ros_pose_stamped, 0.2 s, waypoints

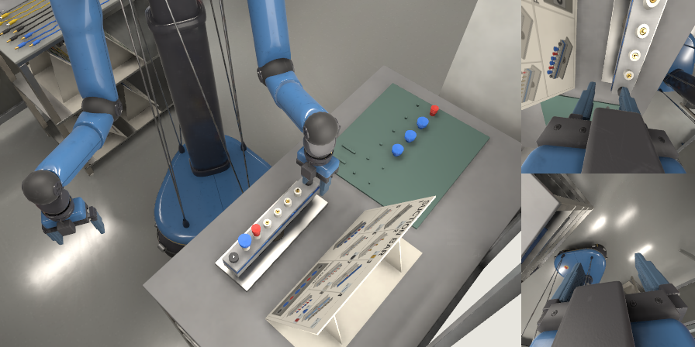R 445 -378 144, 0 0 -100, 0 -100 0, 94. L 493 234 161, 3 0 -100, -85 -53 -2, 46. Base. Camera 1078 -38 1207, -53 12 -84, 27 96 -4
right_pose: {position: {x: 0.4450, y: -0.3777, z: 0.1443}, orientation: {x: -1.000, y: 0.000, z: -0.001, w: 0.001}}
right_gripper: {position: 0.0940}
left_pose: {position: {x: 0.4932, y: 0.2338, z: 0.1606}, orientation: {x: -0.875, y: 0.484, z: -0.014, w: 0.005}}
left_gripper: {position: 0.0456}
base: {forward: 0.0000, left: 0.0000, turn_left: 0.000}

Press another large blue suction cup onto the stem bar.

right_pose: {position: {x: 0.4449, y: -0.3774, z: 0.1445}, orientation: {x: -1.000, y: 0.000, z: -0.001, w: 0.001}}
left_pose: {position: {x: 0.4752, y: 0.2842, z: 0.1603}, orientation: {x: -0.875, y: 0.484, z: -0.012, w: 0.011}}
base: {forward: 0.0001, left: 0.0000, turn_left: 0.000}
